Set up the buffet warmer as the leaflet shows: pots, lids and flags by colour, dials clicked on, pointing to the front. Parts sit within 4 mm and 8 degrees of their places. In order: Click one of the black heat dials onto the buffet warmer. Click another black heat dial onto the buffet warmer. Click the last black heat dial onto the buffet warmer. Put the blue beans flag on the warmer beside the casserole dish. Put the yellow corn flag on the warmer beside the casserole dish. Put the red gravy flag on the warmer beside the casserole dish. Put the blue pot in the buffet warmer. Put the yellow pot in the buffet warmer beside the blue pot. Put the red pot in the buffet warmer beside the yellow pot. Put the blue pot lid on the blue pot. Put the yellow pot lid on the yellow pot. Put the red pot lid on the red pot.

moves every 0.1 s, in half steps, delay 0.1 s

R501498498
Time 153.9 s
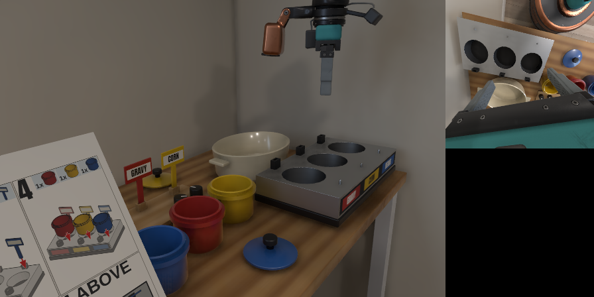C518 R554531439500600500472500404110

E499510
E497536
E494568
E492592
E492597
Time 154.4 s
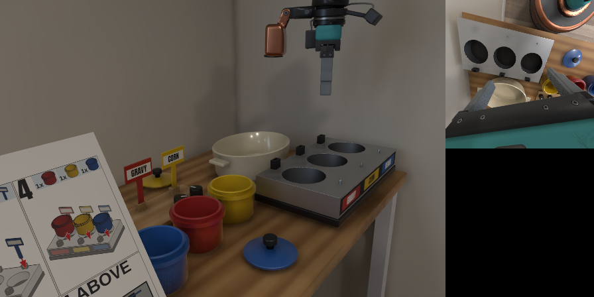C518 R554531439500600500472500404110

E494580
hold
hold
hold
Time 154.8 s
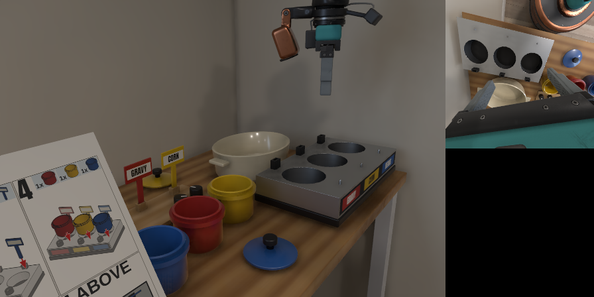C518 R554531439500600500472500404110

hold
hold
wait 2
R479494498500504500500
R452492500500512500460
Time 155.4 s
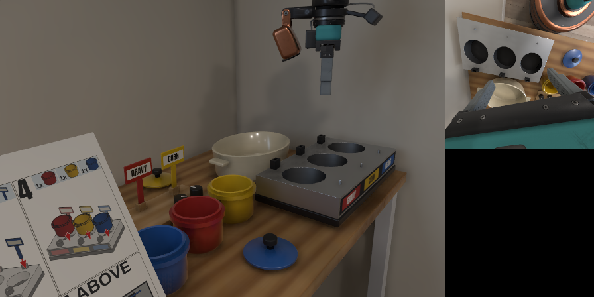C518 R554531439500600500472500404110

R421492503501532502460
R404492503501554502460
R405492503501570502472
R415494502501578502500
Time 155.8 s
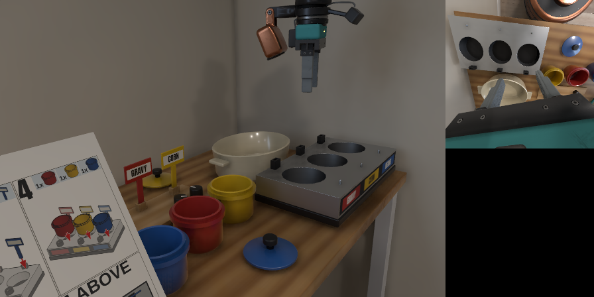C518 R543530439500600500458500409057

R426496501501580502500
R432498500502580503500
R434500501503580503500
R435502501503582503500
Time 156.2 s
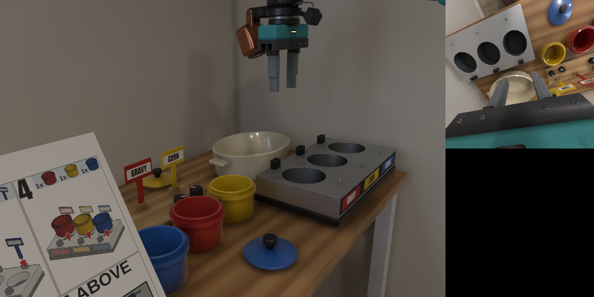C518 R529529440500600500422500437048

R435504502502582501500
R437504501502582501500
R437508500502580501500
R438510502502580500500
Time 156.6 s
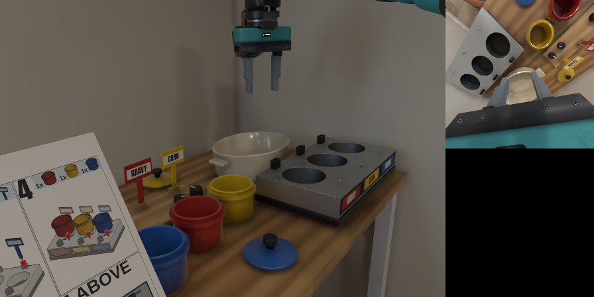C518 R518530441500600502402500480048

R438514501502580500500
R440516502502582500500
R441518501502582500500
R442522501502582499500
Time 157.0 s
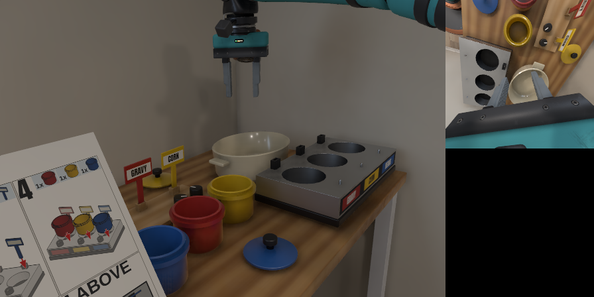C518 R508533442501600503404500526048

R442526500502582499500
R445530501502582499500
R447532499503580500500
R450536499501580501500
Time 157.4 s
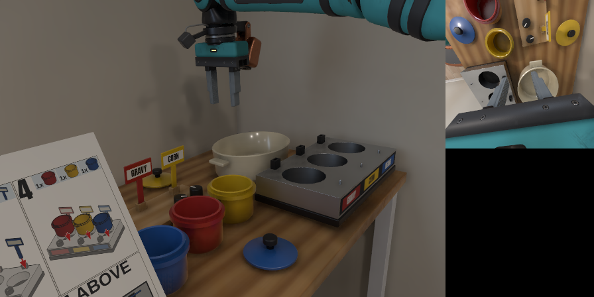C518 R498537442503600503426500568048

R452540498500580500500
R455544499500582500500
R461546498501582498500
R463550497501582498500
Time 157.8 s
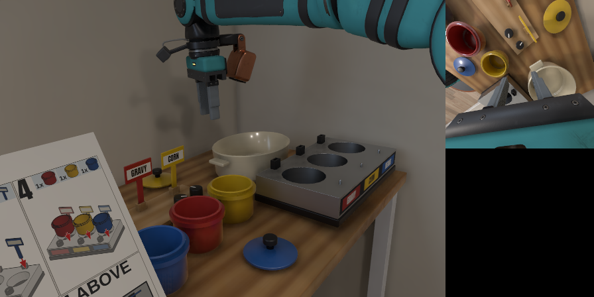C518 R490544442504600502465500594048

R468552496500580498500
R470556496500580500500
R474560496500580500500
R475568497500580500500
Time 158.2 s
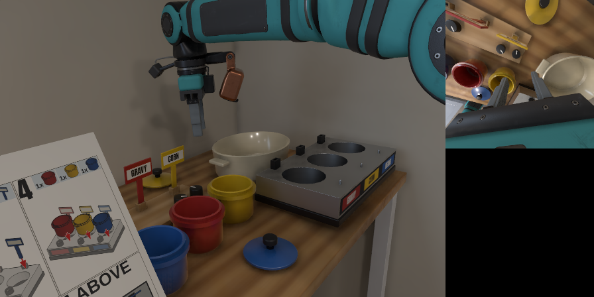C518 R484553442506600500512500599048

R480580494498574499500
R485588495497564499500
R493576495500544500500
R497558495500526500500
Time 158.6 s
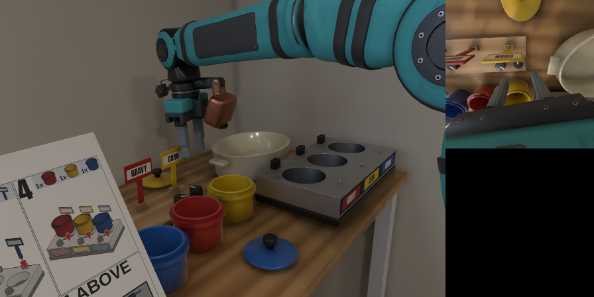C518 R480566442506600496552500585048

R501536494
R500522497
R502512499500502500500
R502504499
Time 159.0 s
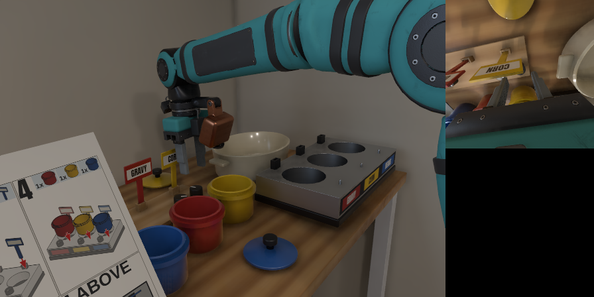C518 R479575442506600496562500579048

hold
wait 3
R502494496
hold
hold
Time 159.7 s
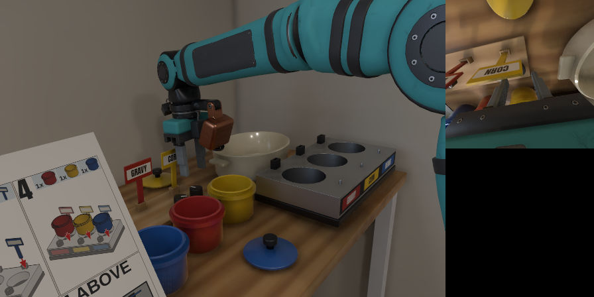C518 R479576442506600496562500578048

hold
R503496498
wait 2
R502514496500500500494
R502530496
R502548496
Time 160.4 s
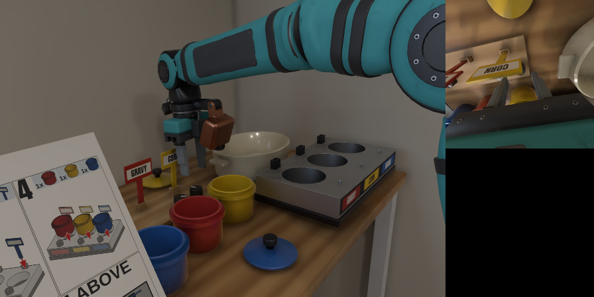C518 R480576441506600496562500578046

R505554496
R505552496
R505542496
R502530496
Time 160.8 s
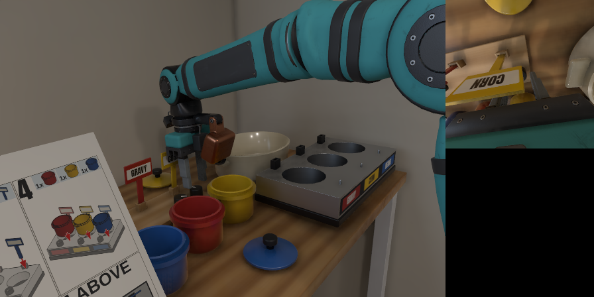C518 R480584441506600496562500578042

R502518496
R502510496
R502502499501500502477
R502498499
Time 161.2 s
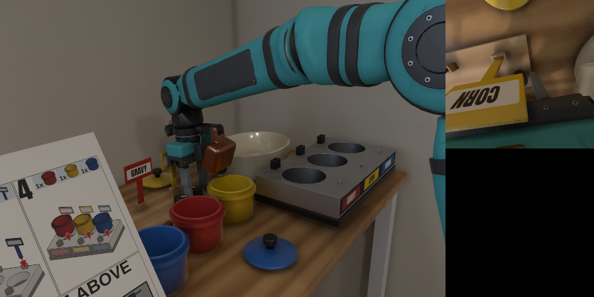C518 R480589441506600496562500578042

hold
hold
R502494499
R503474498500498500500
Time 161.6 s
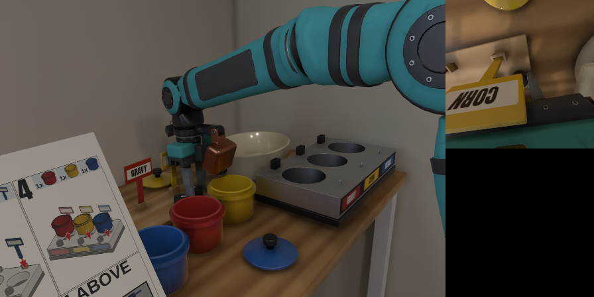C518 R480589441505600496562500578030

R510448500500492500500
R533420499500476500500
R557406499500458500500
R576412499500440500500
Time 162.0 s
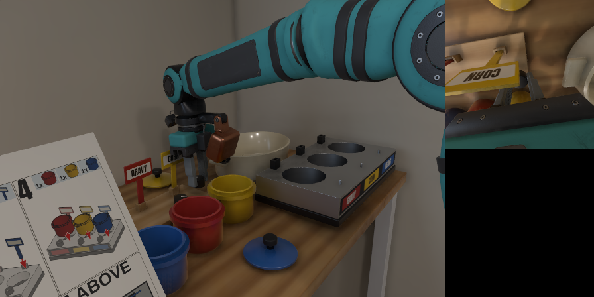C518 R483581441505600496556500583030

R583428497502428499500
R586448497501420497500
R584458496501418497500
R586466497500418498500
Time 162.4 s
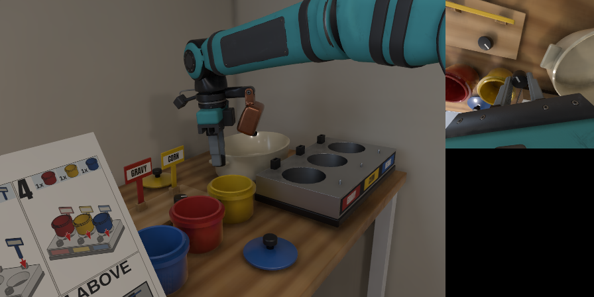C518 R496570441507600499518500598030

R586470496500418500500
R586474496500418500500
R587476496502418500500
R587480496502418499500
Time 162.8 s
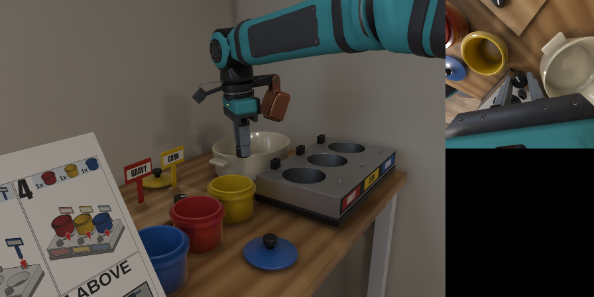C518 R510565441506600502471500596030

R589482497503418499500
R588486496501418498500
R588488494500418500500
R589490495500418500500
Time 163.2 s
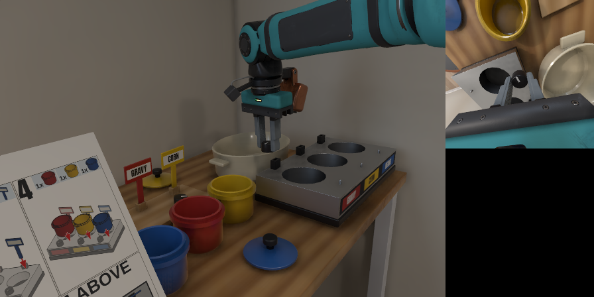C518 R525563441505600505430500572030

R589492494500418500500
R590494495502418499500
R588496495502416499500
R588498495502416499500
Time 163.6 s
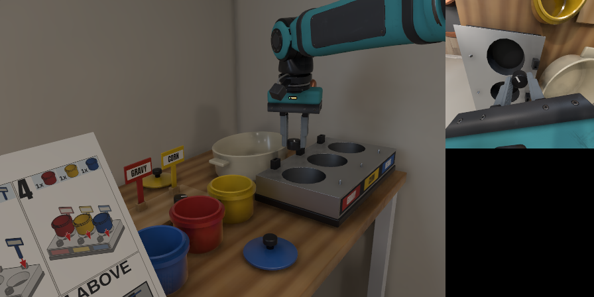C518 R540562440502600507405500532030

R588500495500418500500
R588502494500418500500
R592504493500418498500
R601510492502420498500
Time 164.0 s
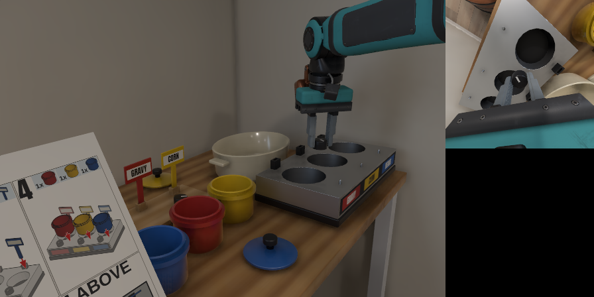C518 R554562440498600507401499484030

R610516494502424498500
R604524494500442500500
R588530493500460500500
R559528495
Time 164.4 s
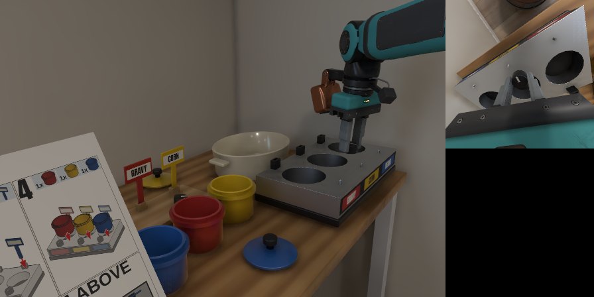C518 R571566439496600506416500446030

R534524496
R515518496
R507512497
hold
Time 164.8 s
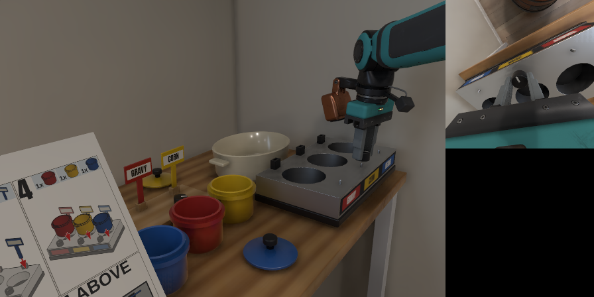C518 R577570439496600506419500442030

hold
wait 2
R501500498
R500502500
R498506499
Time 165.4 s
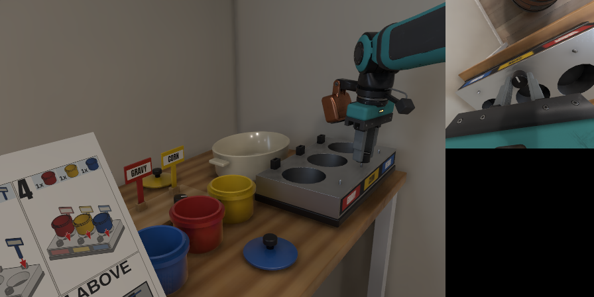C518 R577571439496600506419500442030

R500508497
R500510497
R501510498
R501512498
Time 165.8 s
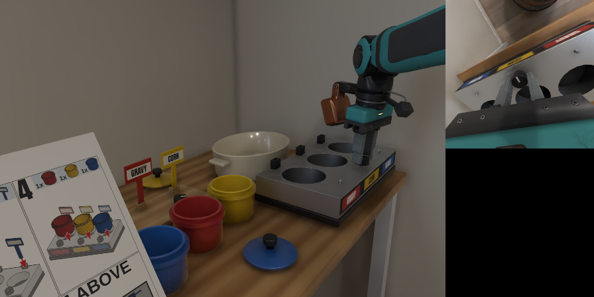C518 R577573439496600506419500442030

R501512498
R502510497
R501510498
R501512498
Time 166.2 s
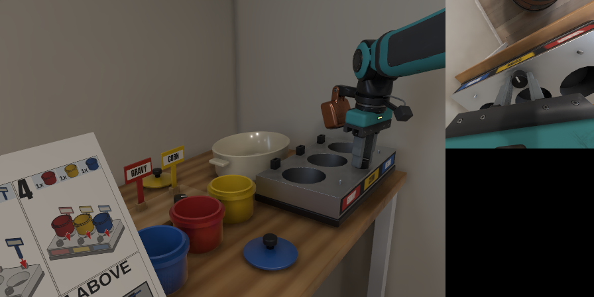C518 R577574439496600506419500442030

R501516498
R501518498
R501498498500500500500
hold
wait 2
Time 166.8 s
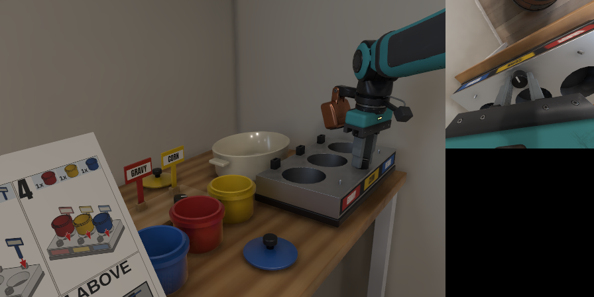C518 R577575439496600506419500442030

hold
hold
R502494497
R502492497
hold
hold
R502498497
hold
hold
hold
R501498498
hold
hold
hold
R501498498500500500514
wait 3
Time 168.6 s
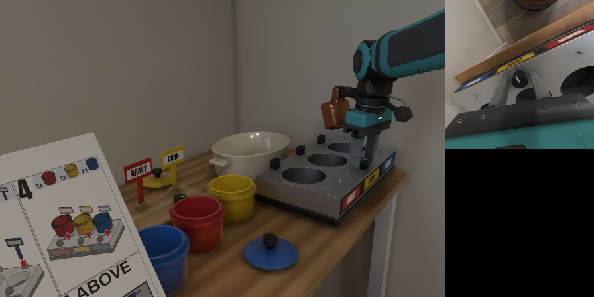C518 R577575439496600506419500442044

hold
R502480497
R501452496500502500504
R482424494500508500500
R450410491498518499500
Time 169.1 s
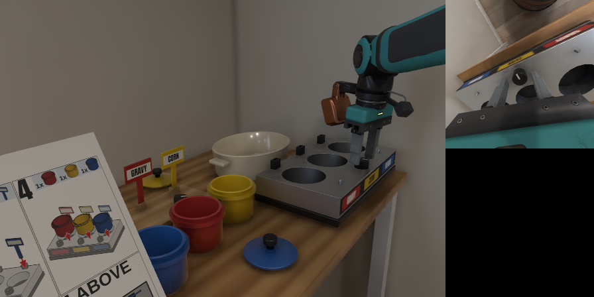C518 R577571439496600506418500442048

R416414490498536499500
R394430490498556499500
R386448489498574499500
R389462487497582501500
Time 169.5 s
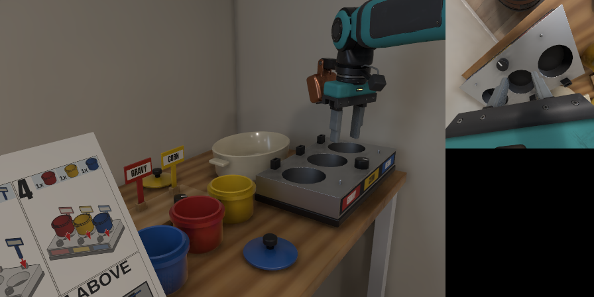C518 R563558438498600506408501462048

R392474488497586501500
R394480488498586502500
R395486487498586500500
R393490488498586500500
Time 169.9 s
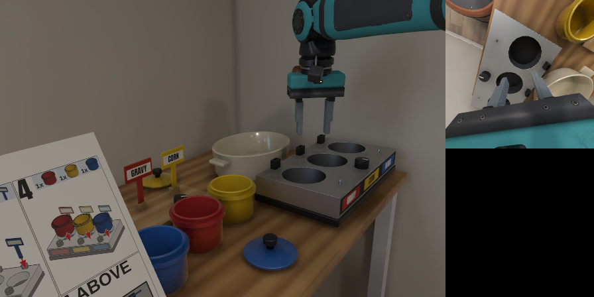C518 R545553436501600505401501510048

R394494487498586502500
R394498488499586502500
R394500488499586503500
R392504487499586503500
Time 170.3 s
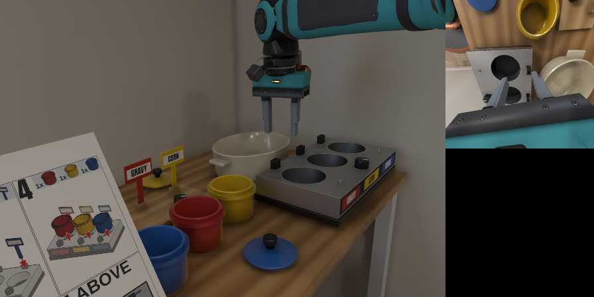C518 R527553435503600503418501557048

R393508487500586503500
R392510486499586504500
R394516486498586503500
R393518488498586503500
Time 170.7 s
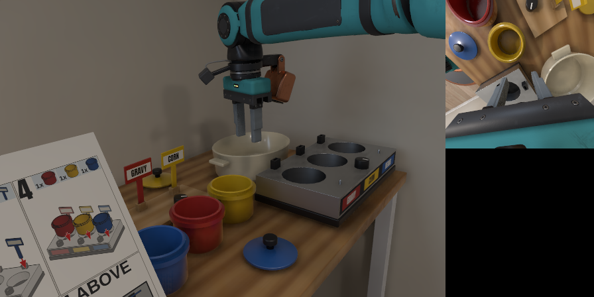C518 R509555433503600501455500589048

R396524488498586504500
R397530489499586504500
R399540488500586502500
R394552489500584502500
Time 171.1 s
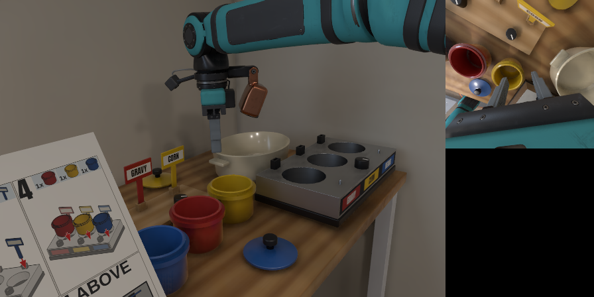C518 R491559431502600500503500600048

R401566489500574502500
R414578490501558504500
R441574493501538504500
R467560495501520502500
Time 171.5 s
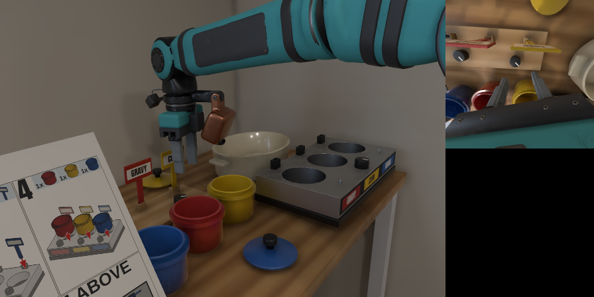C518 R475571430501600500543500590048

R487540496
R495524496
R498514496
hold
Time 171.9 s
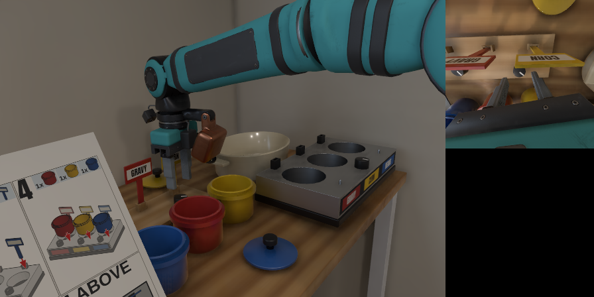C518 R472578430501600500548500588048

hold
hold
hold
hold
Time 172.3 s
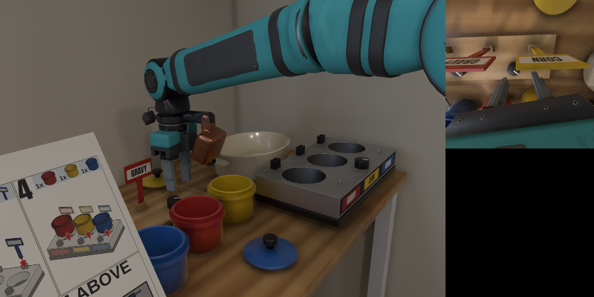C518 R472579429500600500548500588048

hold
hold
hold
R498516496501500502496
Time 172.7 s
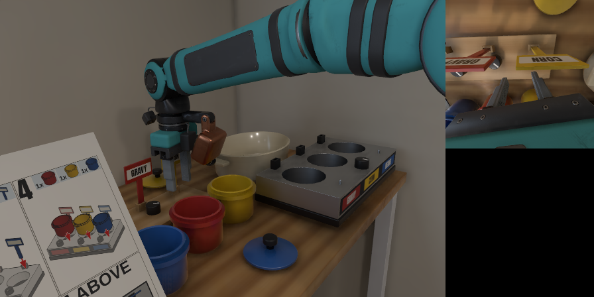C518 R472579430500600500548500588048

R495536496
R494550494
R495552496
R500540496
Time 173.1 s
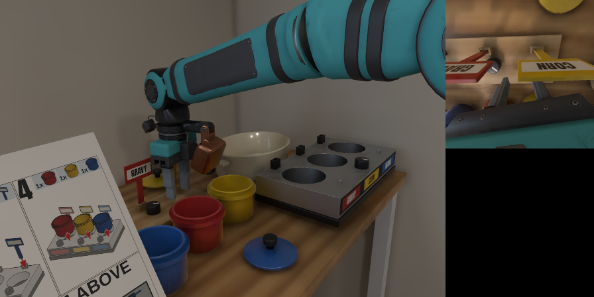C518 R471585429500600500548500588044

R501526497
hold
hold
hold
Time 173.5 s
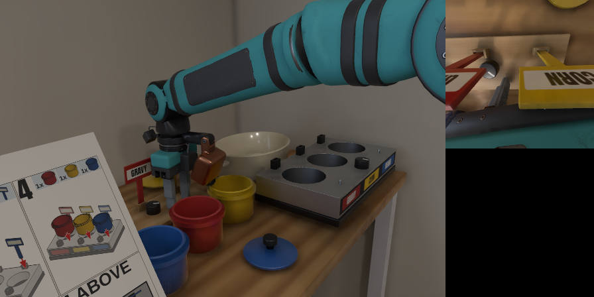C518 R471589429500600500548500588044

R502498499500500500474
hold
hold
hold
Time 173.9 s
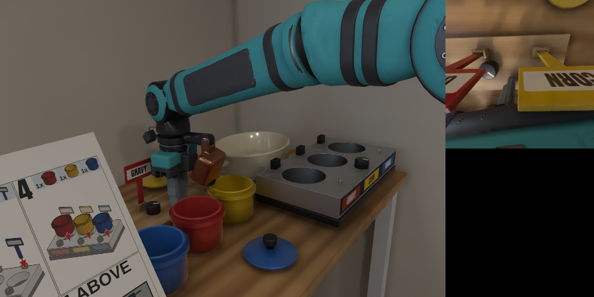C518 R471590429500600500548500588018

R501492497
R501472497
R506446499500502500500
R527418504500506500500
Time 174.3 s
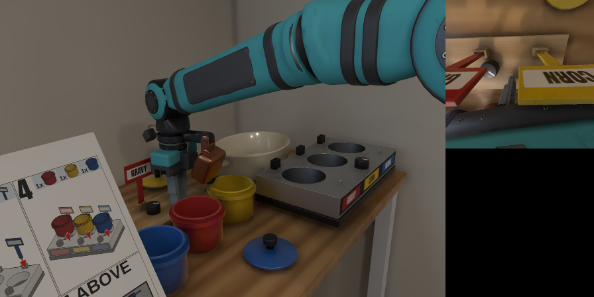C518 R471588429500600500548500588018

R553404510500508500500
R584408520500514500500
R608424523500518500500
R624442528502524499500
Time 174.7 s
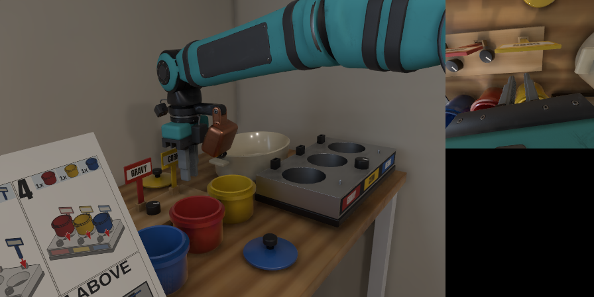C518 R480573431500600500552501585018

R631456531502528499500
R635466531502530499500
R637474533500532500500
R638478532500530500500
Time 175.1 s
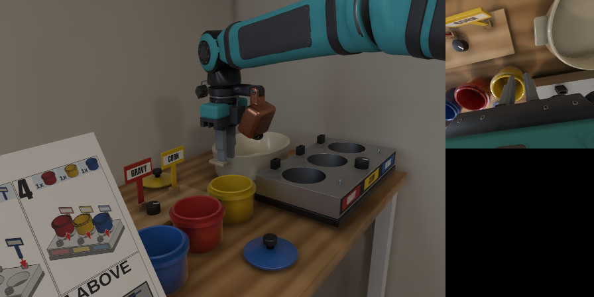C518 R501566437499600500565500576018

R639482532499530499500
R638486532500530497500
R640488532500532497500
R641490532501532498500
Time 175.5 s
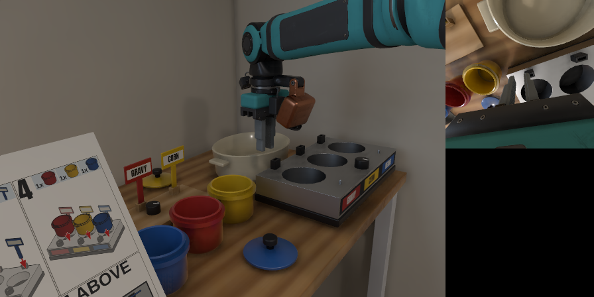C518 R524563443499600500577501563018

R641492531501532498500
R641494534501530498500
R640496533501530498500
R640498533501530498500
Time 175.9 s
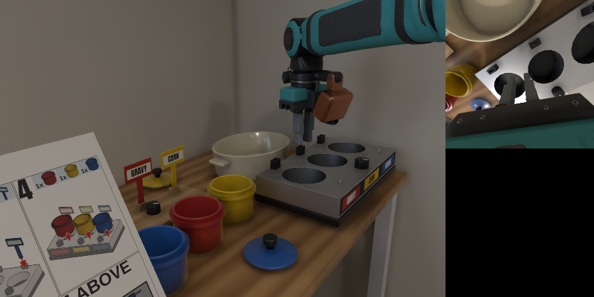C518 R547562448499600500587501549018

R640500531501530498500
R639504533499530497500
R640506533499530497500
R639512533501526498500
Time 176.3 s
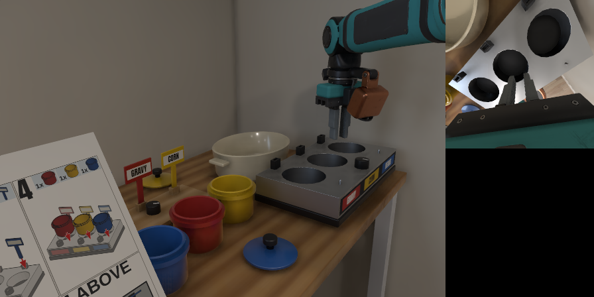C518 R570563454499600500594501533018

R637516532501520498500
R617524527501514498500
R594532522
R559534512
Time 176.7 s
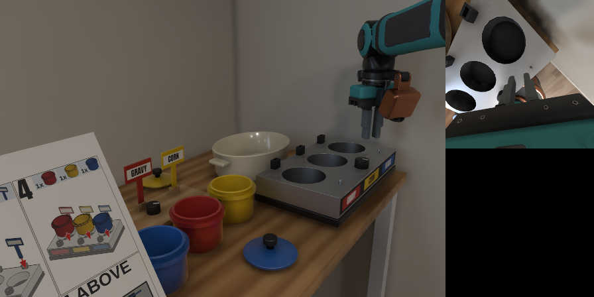C518 R591566459499600500598501522018

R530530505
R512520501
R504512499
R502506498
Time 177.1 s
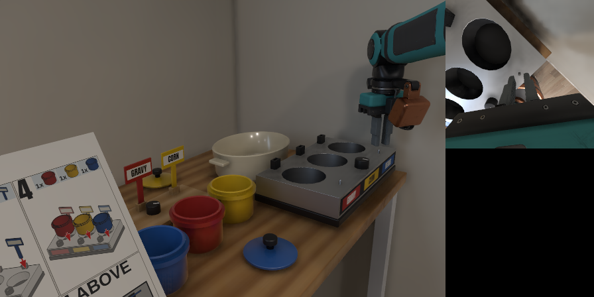C518 R597571461500600500598500521018

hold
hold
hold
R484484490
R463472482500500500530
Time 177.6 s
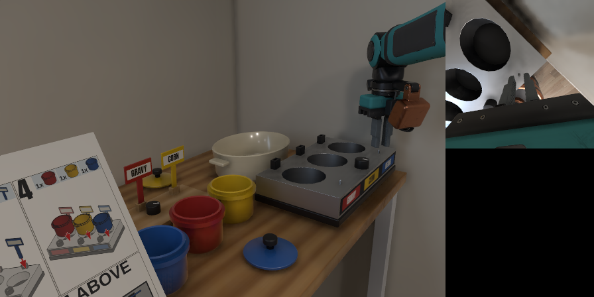C518 R597571461500600500598500521018

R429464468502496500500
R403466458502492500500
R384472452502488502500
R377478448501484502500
